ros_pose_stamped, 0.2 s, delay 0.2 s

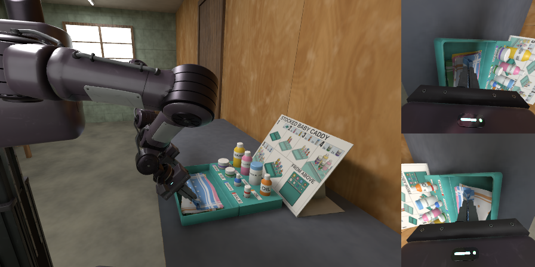R 435 -151 61, 67 -12 -73, -72 14 -68, 2. L 471 44 62, 67 -13 -73, 72 -14 68, 2. Base. Camera 195 -695 493, 42 85 -32, 90 -44 1
right_pose: {position: {x: 0.4353, y: -0.1506, z: 0.0613}, orientation: {x: -0.595, y: 0.717, z: -0.280, w: 0.233}}
right_gripper: {position: 0.0023}
left_pose: {position: {x: 0.4708, y: 0.0435, z: 0.0616}, orientation: {x: 0.716, y: 0.594, z: 0.233, w: 0.283}}
left_gripper: {position: 0.0023}
base: {forward: 0.0000, left: 0.0000, turn_left: 0.000}

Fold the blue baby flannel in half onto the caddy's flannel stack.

right_pose: {position: {x: 0.4282, y: -0.1496, z: 0.0507}, orientation: {x: -0.587, y: 0.708, z: -0.301, w: 0.251}}
right_gripper: {position: 0.0000}
left_pose: {position: {x: 0.4643, y: 0.0456, z: 0.0513}, orientation: {x: 0.708, y: 0.587, z: 0.252, w: 0.302}}
left_gripper: {position: 0.0000}
base: {forward: 0.0001, left: 0.0000, turn_left: 0.000}
